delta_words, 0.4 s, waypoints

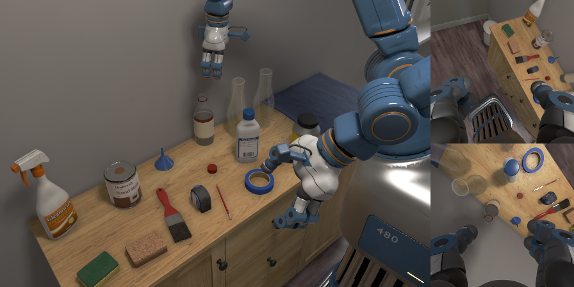R -9 486 925, -5 100 3, -21 2 -98, 70, tips 0 -48 116, 15 45 118, -15 45 118. L 102 469 429, -56 82 10, -21 -26 94, 84, tips 0 54 117, 15 -53 118, -15 -53 118. Camera 1552, -1 64 77, 100 2 0

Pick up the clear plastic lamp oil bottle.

R left 25 up 2 away 32 tipaway 1 cw 33 tipleft 2 close 27t500513499i500488499m500488499 L right 6 down 20 away 87 tipnear 1 cw 17 tipleft 23 open 4t500502499i500499499m500499499
